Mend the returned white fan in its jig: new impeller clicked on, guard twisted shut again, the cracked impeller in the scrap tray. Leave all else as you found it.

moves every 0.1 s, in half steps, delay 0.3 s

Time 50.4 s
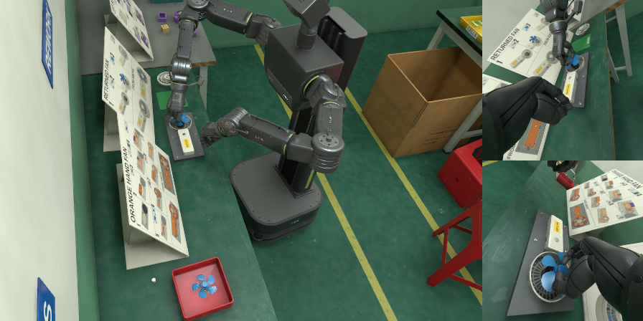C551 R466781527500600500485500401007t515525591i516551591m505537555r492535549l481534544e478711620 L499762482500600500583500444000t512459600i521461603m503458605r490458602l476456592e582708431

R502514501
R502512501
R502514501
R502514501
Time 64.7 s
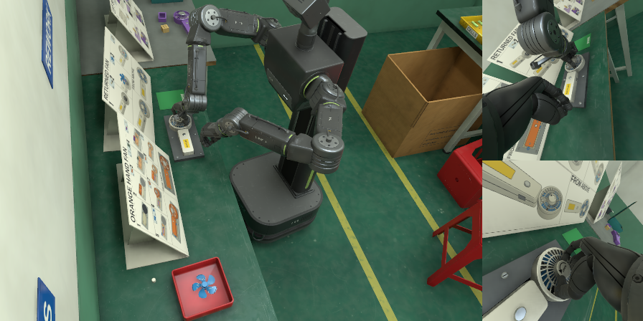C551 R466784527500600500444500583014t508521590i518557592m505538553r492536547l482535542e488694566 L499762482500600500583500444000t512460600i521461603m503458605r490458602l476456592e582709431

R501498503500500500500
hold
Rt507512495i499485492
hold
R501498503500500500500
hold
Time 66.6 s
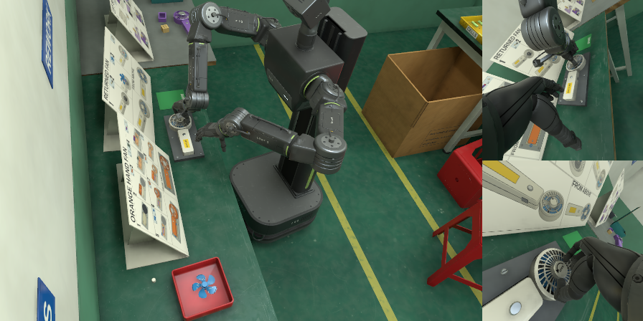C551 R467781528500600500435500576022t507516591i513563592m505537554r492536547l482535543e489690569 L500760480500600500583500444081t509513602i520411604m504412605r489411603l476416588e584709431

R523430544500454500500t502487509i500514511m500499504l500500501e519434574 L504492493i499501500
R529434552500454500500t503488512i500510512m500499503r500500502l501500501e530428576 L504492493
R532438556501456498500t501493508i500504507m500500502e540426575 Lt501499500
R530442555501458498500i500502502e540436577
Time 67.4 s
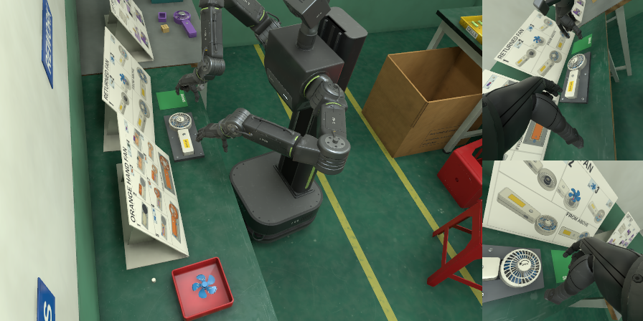C551 R474759541500600500407500536047t513499604i513581604m505537562r492534554l482533548e497668592 L501758477500600500583500444081t512511603i518411604m503410605r489410603l477413586e586709430

Rl500500501
hold
hold
hold
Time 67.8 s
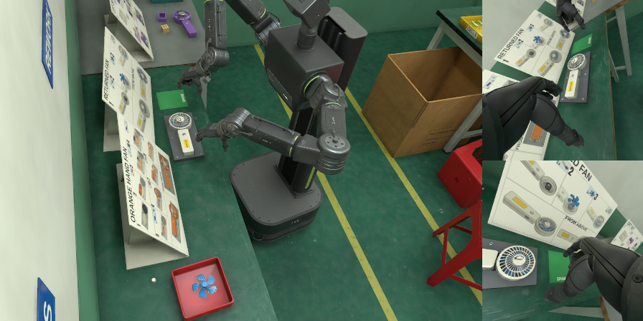C551 R475757543500600500404500530048t513498604i513581604m505537562r492534555l482533549e499667596 L501758477500600500583500444081t513510603i518411604m503410605r489410603l477413586e586709430

hold
hold
hold
hold
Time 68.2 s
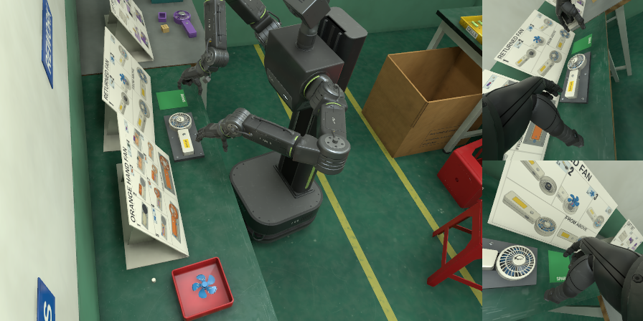C551 R475757543500600500405500530048t513498604i513581604m505537562r492534555l482533550e499667596 L501758477500600500583500444081t513510603i518411604m503410605r489410603l477413586e586709430

hold
hold
hold
hold
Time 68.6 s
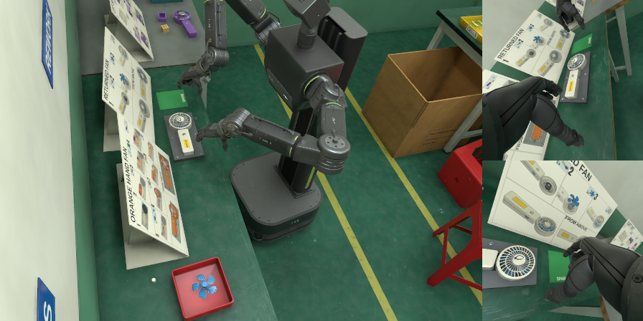C551 R475757543500600500405500530048t513498604i513581604m505537562r492534555l482533550e499667596 L501758477500600500583500444081t513510603i518411604m503410605r489410603l477413586e586709430

done
